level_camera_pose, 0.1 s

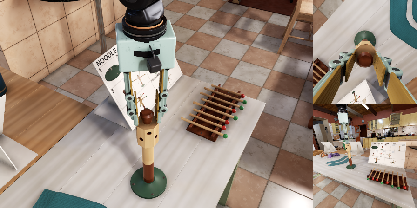R -24 541 557, 0 100 0, -99 0 -13, 45. Camera 856, 0 67 74, 100 0 0
R494635389500600500401500487045

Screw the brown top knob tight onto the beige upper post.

R494635389500600500412500453045
